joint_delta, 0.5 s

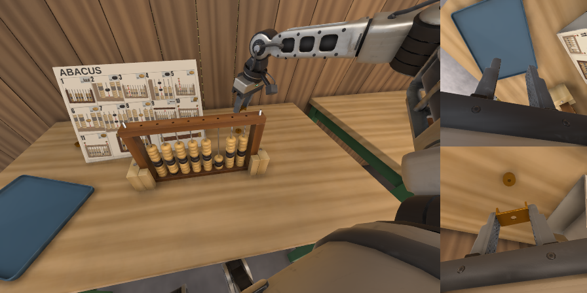R joints 118 51 -122 87 -74 67 9, 540 -296 121, 24 9 -97, -37 93 0, 40. L joints 119 46 -103 62 -77 107 -139, 514 374 252, -1 0 -100, 45 -89 -1, 36. Torso joints 320. Base. Head -23 44. Camera 116 -32 397, 66 -28 -70, -39 -92 0

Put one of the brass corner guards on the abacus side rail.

R593581562618555623340490 L500500500501500500500500 B500500500
